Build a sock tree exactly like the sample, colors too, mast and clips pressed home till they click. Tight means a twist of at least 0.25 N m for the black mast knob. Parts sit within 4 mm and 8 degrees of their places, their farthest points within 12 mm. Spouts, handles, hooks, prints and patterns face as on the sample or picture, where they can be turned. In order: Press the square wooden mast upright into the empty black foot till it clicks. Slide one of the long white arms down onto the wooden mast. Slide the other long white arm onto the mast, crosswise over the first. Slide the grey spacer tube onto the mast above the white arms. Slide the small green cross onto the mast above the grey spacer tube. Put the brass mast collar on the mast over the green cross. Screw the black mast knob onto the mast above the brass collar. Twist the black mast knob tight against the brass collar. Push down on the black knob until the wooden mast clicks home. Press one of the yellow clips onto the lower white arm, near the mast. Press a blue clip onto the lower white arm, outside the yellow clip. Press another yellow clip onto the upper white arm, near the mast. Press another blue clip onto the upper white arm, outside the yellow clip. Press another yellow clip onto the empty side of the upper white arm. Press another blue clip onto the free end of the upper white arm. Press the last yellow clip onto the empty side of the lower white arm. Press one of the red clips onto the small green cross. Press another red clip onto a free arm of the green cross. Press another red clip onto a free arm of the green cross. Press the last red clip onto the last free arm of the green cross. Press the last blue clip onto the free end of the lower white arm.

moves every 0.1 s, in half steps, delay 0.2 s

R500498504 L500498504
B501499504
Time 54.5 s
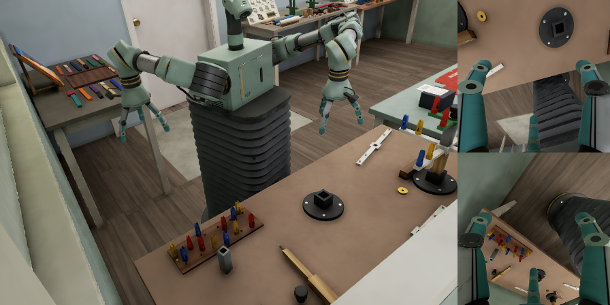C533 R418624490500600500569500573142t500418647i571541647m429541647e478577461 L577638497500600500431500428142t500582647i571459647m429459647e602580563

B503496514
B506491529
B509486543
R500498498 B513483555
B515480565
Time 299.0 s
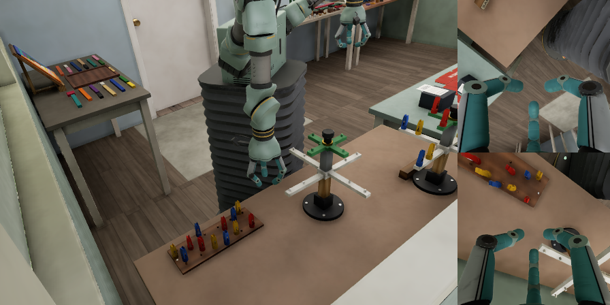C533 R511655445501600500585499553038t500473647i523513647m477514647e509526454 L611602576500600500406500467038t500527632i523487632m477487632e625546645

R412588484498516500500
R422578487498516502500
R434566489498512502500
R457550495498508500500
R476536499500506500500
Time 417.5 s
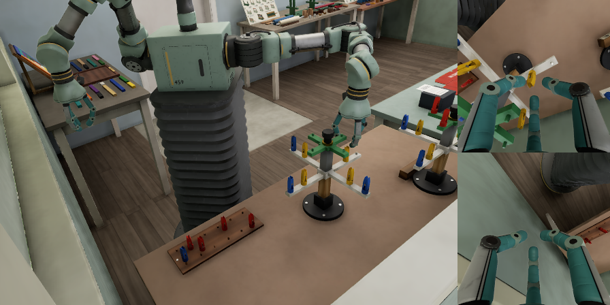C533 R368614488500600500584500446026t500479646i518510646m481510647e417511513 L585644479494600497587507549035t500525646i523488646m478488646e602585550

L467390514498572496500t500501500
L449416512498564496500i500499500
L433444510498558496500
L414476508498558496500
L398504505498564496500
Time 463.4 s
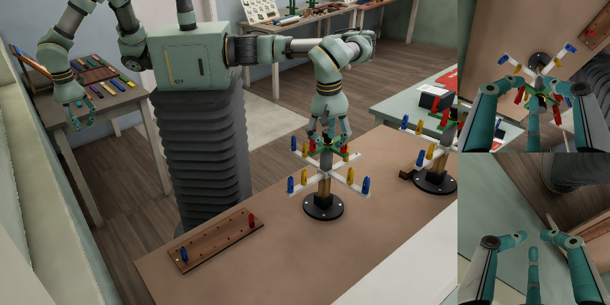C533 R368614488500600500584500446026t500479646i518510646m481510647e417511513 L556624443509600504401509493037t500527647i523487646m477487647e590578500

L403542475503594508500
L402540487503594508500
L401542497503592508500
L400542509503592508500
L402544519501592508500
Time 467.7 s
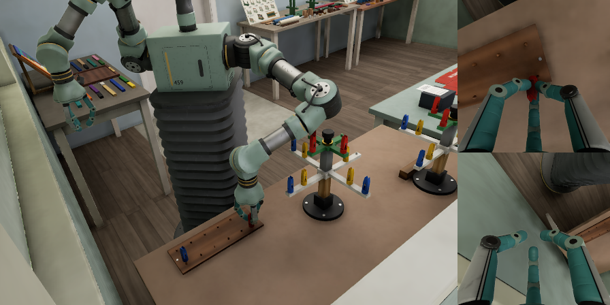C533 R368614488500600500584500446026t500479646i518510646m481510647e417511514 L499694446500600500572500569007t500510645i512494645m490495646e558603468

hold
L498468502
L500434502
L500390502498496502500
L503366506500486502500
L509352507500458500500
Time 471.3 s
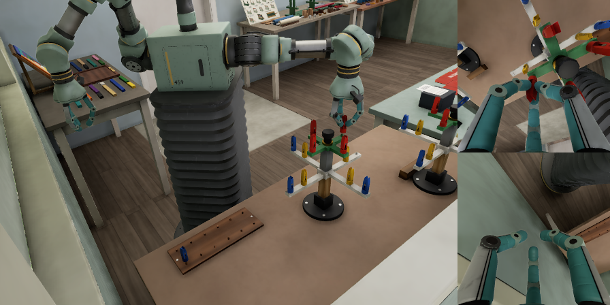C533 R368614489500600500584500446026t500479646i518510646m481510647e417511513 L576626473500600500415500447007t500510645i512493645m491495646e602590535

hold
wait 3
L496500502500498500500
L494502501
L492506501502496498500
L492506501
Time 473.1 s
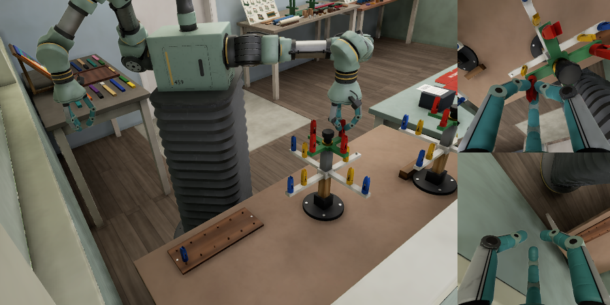C533 R368614488500600500584500446026t500479646i518510646m481510647e417511513 L575630473501600501416501445007t500509645i512493646m491494646e602590534

L498508502
L498518502
L498526504
L498530504502498500500
L500530504t500488494i481510488m520511487
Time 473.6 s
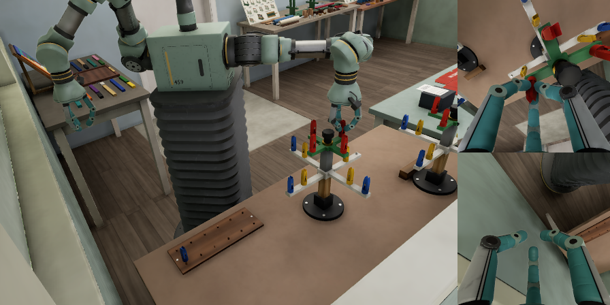C533 R368614489500600500584500446026t500479646i518510646m481510647e417511513 L575631473501600500416501445006t500508644i512493645m491495646e602590534

L502528504
hold
hold
L505520506
hold
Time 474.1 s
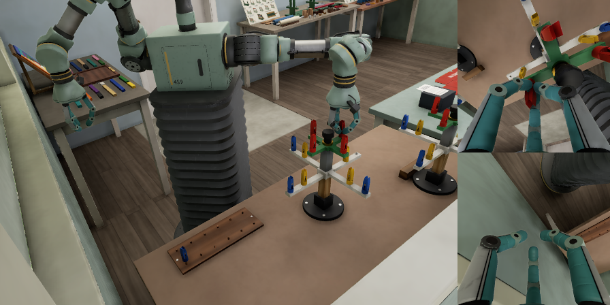C533 R368615489500600500584500446026t500479646i518510646m481510647e417511513 L574633472501600500417501445004t500507644i512496644m491498644e602591535

hold
L503518506
hold
L503512506
L503506506
L503500506
L503494506
hold
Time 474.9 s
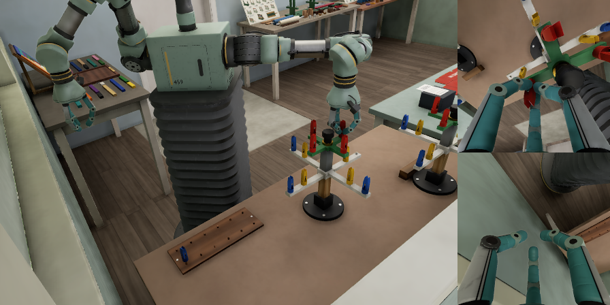C533 R368615489500600500584500446026t500479646i518510646m481510647e417511513 L575633472501600501417501445004t500507644i513496644m491498644e602591535

hold
hold
L501496506t500491495i485506492m515506491
L501494506t500497498i494502497m505502497
Lt500501500i500499500m499500500
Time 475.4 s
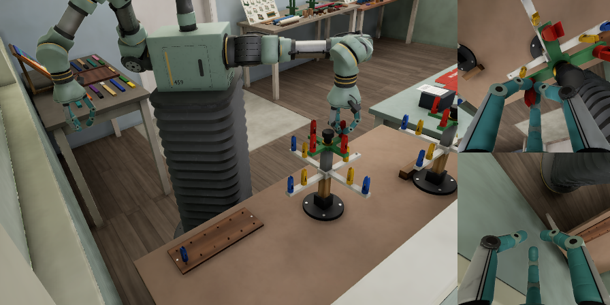C533 R368614488500600500584500446026t500479646i518510646m481510647e417511514 L575633472501600501417501445004t500508645i513497645m491499645e602590535

L500490504t500502500i501499500m498499500
L498476504t500502500i502498500m498498500
L496456502t500503500i503497500m497497500
L490430501500490500500t500514500i511490501m488491501
L478412498500476500500t500516500i511490501m489490501
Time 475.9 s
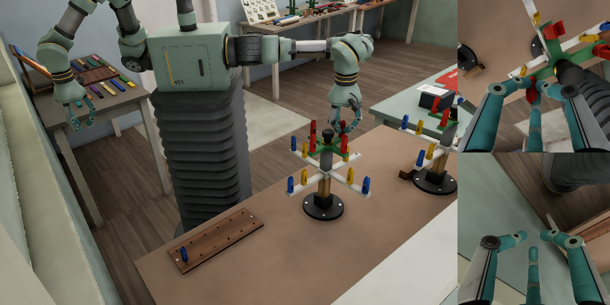C533 R368614489500600500584500446026t500479646i518510646m481510647e417511514 L575631473501600501417502444011t500512646i516496645m489498645e602590535

L455418495500460498500t500511501i507493501m491492501
L433440493500450498500i500498501
L412474490500442498500m498498501
L400500489498436500500
L394522488498432500500
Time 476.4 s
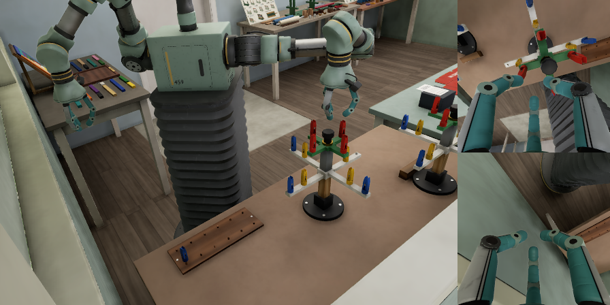C533 R368614488500600500584500446026t500479646i518510646m481510647e417511513 L565616471501600501436502424038t500527647i524486647m477488646e600584524

L390534488498428500500
L390544486500426500500
L388550486498422500500
L386554485498420502500e458486414
L381556481498416502500e445492402
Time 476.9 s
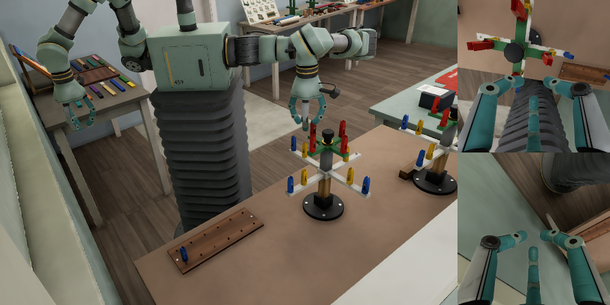C533 R368614489500600500584500446026t500479646i518510646m481510647e417511514 L542623467502600501482502402038t500527647i523487647m477487647e595580509

L377558476498412502500
L372562470498408500500
L371564466498406500500
L373564460498406500500
L376564456498406502500
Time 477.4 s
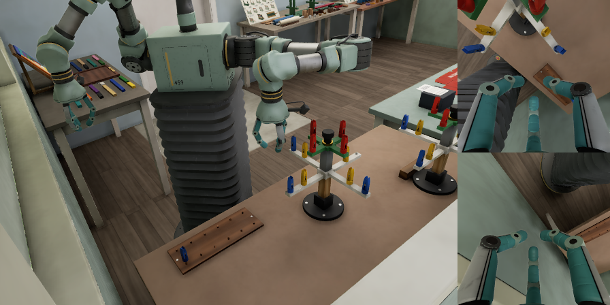C533 R368614488500600500584500446026t500479646i518510646m481510647e417511514 L519635462501600501538501408038t500527647i523487647m477487647e585580491

L378564449496406502500
L381564447496406500500
L383564441498408500500
L384564437498408500500
L386566432498408502500
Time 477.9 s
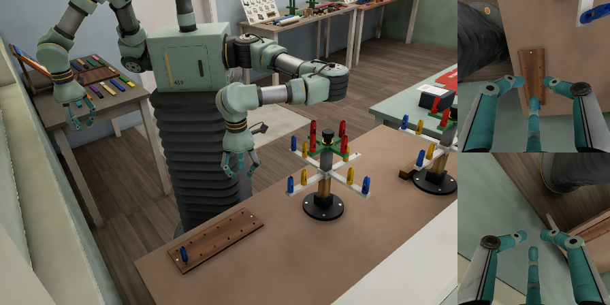C533 R368614488500600500584500446026t500479646i518510646m481510647e417511514 L493650450501600500589500454038t500527647i523487647m477487647e563591469

L389566428498408500500
L391566426498406500500
L393566424498406500500
L393566425498408500500
L397566425498410500500
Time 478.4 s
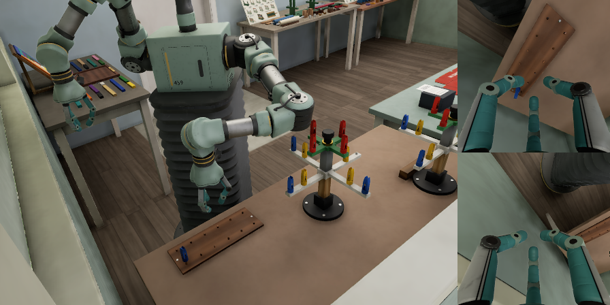C533 R368614488500600500584500446026t500479646i518510646m481510647e417511514 L466666433500600501596499527038t500527647i523487647m477487647e532608458

L408560432498420500500
L423552442496430500500
L447540462496450500500
L469530477496470500500
L489518491498486500500
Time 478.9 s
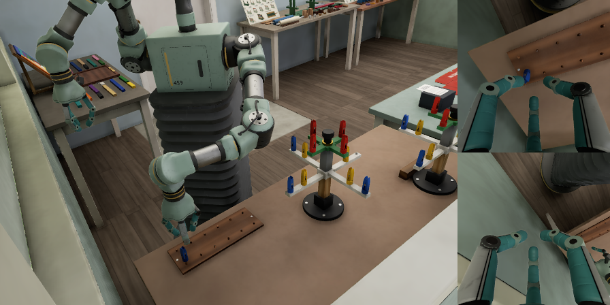C533 R368615488500600500584500446026t500479646i518510646m481510647e417511514 L448679419500600501569499573038t500527647i523487647m477487647e509616458

hold
hold
hold
hold
hold
L502496502
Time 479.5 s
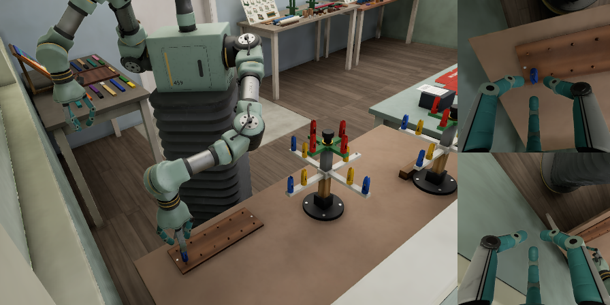C533 R368615489500600500584500446026t500479646i518510646m481510647e417511514 L445682417500600500562500579038t500527647i523487647m477487647e502618459

L504496502
hold
hold
hold
hold
L500498502
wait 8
L500518504t500495500i495503500m505503500
L501538506
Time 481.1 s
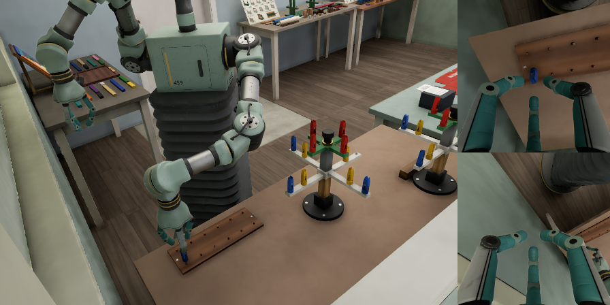C533 R368615489500600500584500446026t500479646i518510646m481510647e417511514 L446682417500600500562500579038t500527647i523487647m477487647e503618459

L503552506t500495500i495503500m505503500
L500550504500502502500t500495500i495503500m506503500
L500538504t500495500i495503500m505503500
L500526504t500495500i495503500m506503500
L502512504t500495500i495503499m506503499
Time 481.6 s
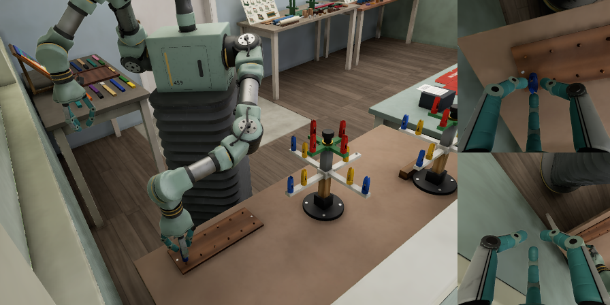C533 R368615489500600500584500446026t500479646i518510646m481510647e417511514 L446691417500600500562500578023t500520647i517490647m483491647e501622461

Lt500495500i495503499m506503499
Lt500495500i495503500m503502500
Lt500495500i499500500m501500500
Lt500494497i492504495m509505495
Lt500489493i483509489m518509489
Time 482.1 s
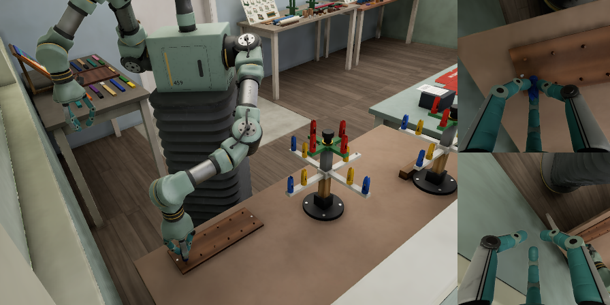C533 R368614489500600500584500446026t500479646i518510646m481510647e417511514 L446693417499600500562500578012t500513647i513493648m488494648e500624462

L500498502t500485490i477513484m524513483
Li478511485m522512484
Lt500487493m522511485
Li478510486
hold
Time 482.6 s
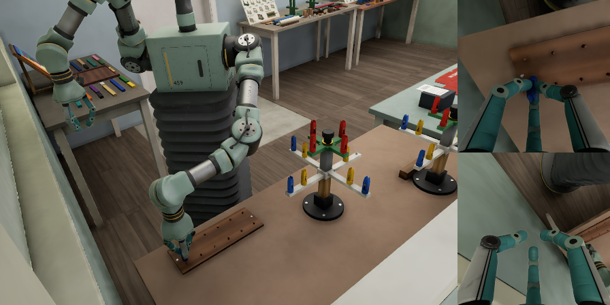C533 R368615488500600500584500446026t500479646i518510646m481510647e417511514 L446694417500600500562500578007t500510645i511495646m490495646e500624462

hold
L502466504
L507432507
L522392516500502500500
L540374530500504500500
L563370545500506500500
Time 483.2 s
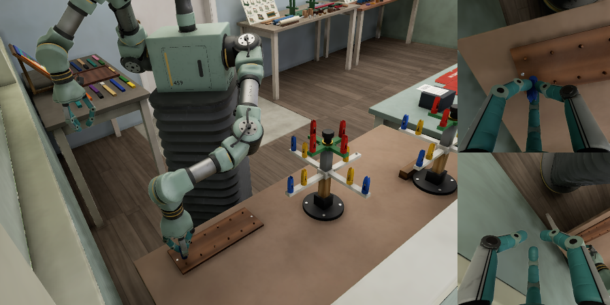C533 R368615488500600500584500446026t500479646i518510646m481510647e417511514 L446687418499600500562500578007t500510645i511495646m490495646e504620460

L581380559500506500500
L599394571502506500500i477509486m522510486
L607406578502506498500
L612416582502508498500
L614422584502508500500
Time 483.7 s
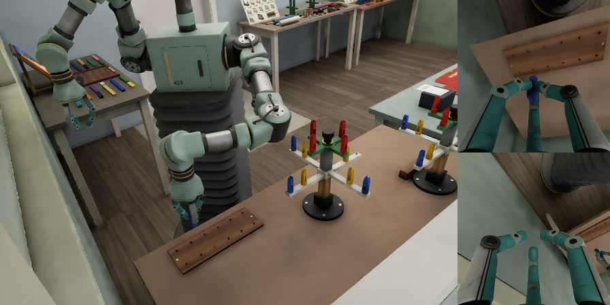C533 R368614489500600500584500446026t500479646i518510646m481510647e417511514 L459664427499600499565501576007t500510645i511495646m490495646e523610457

L616426586502508500500t500488493m523509485
L618426583502506500500
L620428581502506498500
L620428579502506500500
L623426575502508500500
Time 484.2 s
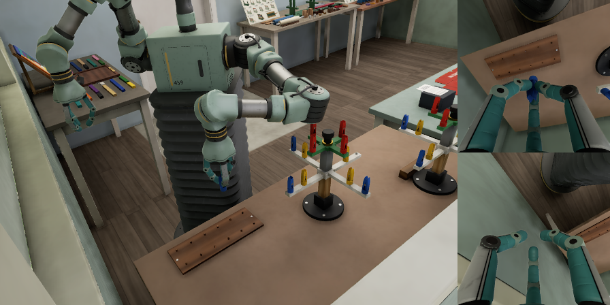C533 R368614489500600500584500446026t500479646i518510646m481510647e417511514 L486646446499600499569501572007t500510645i511494646m490495646e555599465

L625426571502508500500
L626424566502508498500i477508485
L626426562502506498500
L627424556500506500500
L629426552500506500500
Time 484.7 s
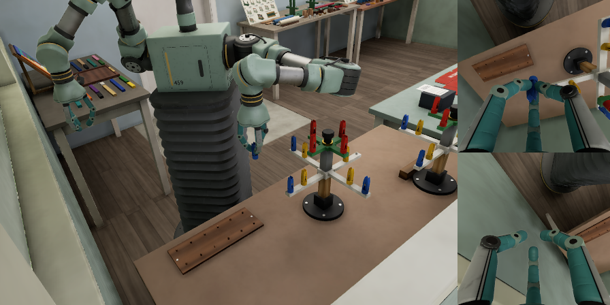C533 R368614489500600500584500446026t500479646i518510646m481510647e417511514 L513631462500600500573501568007t500510645i511494646m490495646e580589484

L632426550500508500500
L634426545502508498500
L635426541502506498500
L629430536502506498500t500489494i476508485m524509484
L597446525
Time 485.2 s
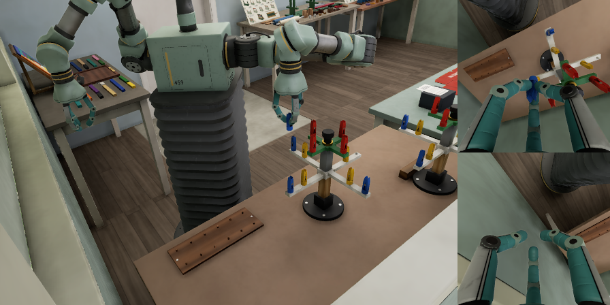C533 R368614489500600500584500446026t500479646i518510646m481510647e417511514 L538617472499600499576501565007t500510645i511494646m490495646e594582507

L560466515500504500500
L533480508m524508485
L525484505
L523484507
L525484507
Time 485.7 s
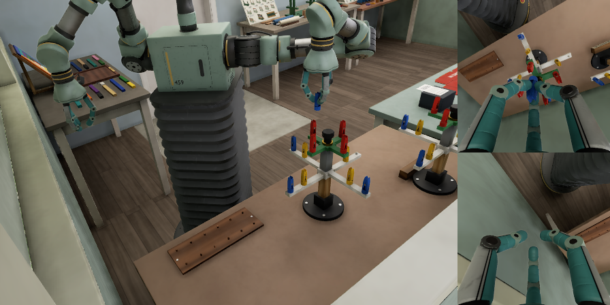C533 R368614489500600500584500446026t500479646i518510646m481510647e417511514 L558606477499600500579501562007t500510645i511494646m490494646e599582522

L525484509502502498500
L525484509
L523484507500502498500
L523484507
L537482510t500490495e504474538
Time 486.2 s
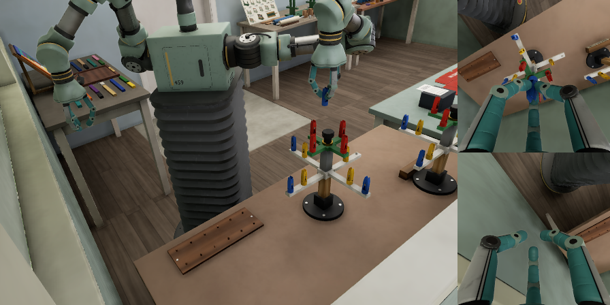C533 R368614489500600500584500446026t500479646i518510646m481510647e417511514 L564604478499600501579500561007t500510645i511494646m490494646e600579527

L566480517500504500500e505458566
L591486522e504448586
L597506525500506500500e500454589
L591540524e499476581
L579578519498506498500
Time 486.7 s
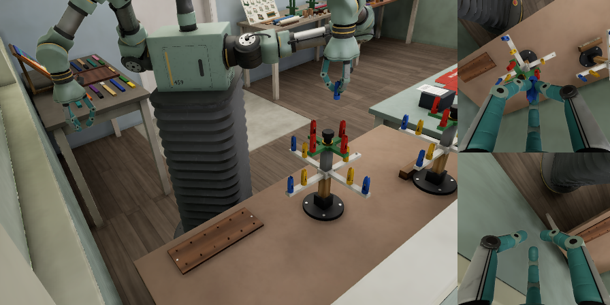C533 R368614488500600500584500446026t500479646i518510646m481510647e417511513 L577600481499600501580500560007t500510645i511494646m490494646e601571542

L564610515498506498500
L548634511498508500500
L533646508500506500500
L521652508500506500500
L513644507e503538510
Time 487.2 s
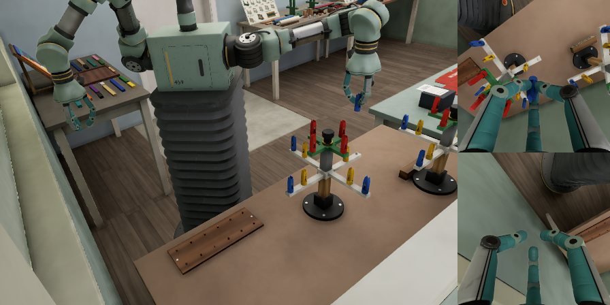C533 R368614489500600500584500446026t500479646i518510646m481510647e417511513 L591618484499600500583500556007t500510645i511494646m490494646e601573553

L505628506e504540500
L500604504
L498574502t500491495i476507485m525508484
L498546504
L498520502
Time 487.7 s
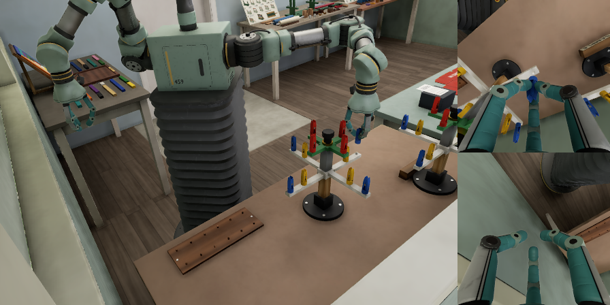C533 R368614489500600500584500446026t500479646i518510646m481510647e416510513 L595650485499600500584501554007t500510645i511494646m490494646e602582554

hold
hold
hold
hold
hold
hold
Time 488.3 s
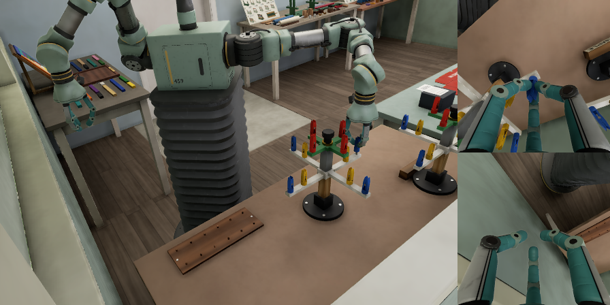C533 R368614488500600500584500446026t500479646i518510646m481510647e416510513 L595654485499600500584500554007t500510645i511494646m490494646e602583554

hold
L496496502t500492496i475507485m525507484
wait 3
L500498502498504500500
L500498502496506502500
L502500502494508505500
L502500502494508505500
hold
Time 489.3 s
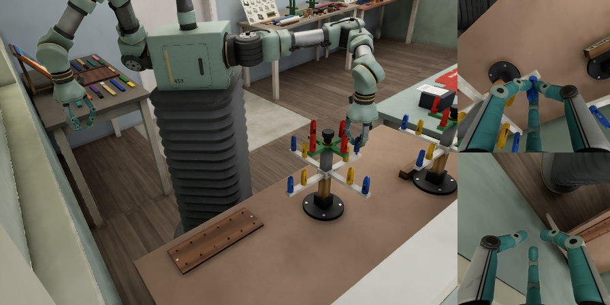C533 R368614488500600500584500446026t500479646i518510646m481510647e416510513 L595654485499600499585501553007t500510645i511494646m490494646e602583555

L500502502
L498504502
L496506502
L496506502
L498504502
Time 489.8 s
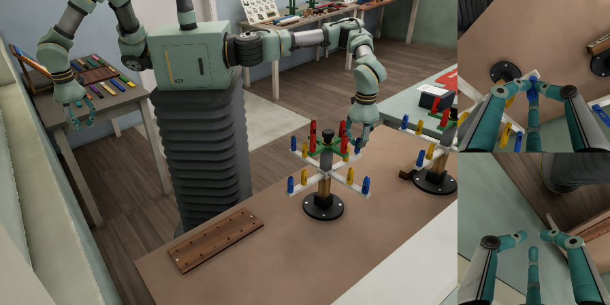C533 R368614489500600500584500446026t500479646i518510646m481510647e416510513 L595655485497600497587504550007t500510645i511494646m490494646e602583556

Lt500493497i475506484
hold
L498498502
hold
Lm526507483
